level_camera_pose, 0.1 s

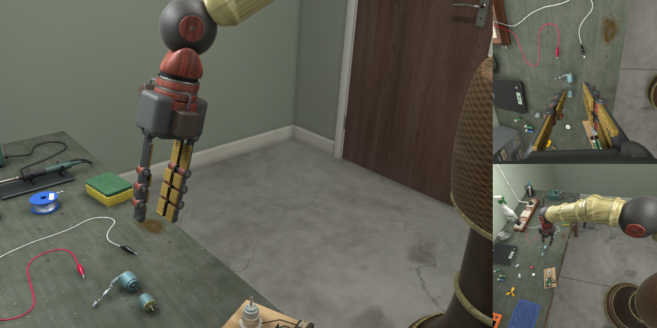R -139 389 665, -21 96 -18, 73 27 63, 38. Camera 1306, 0 43 90, 100 -1 0
R465597416479596482573527563038

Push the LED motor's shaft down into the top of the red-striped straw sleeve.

R461607411478596482572528563038
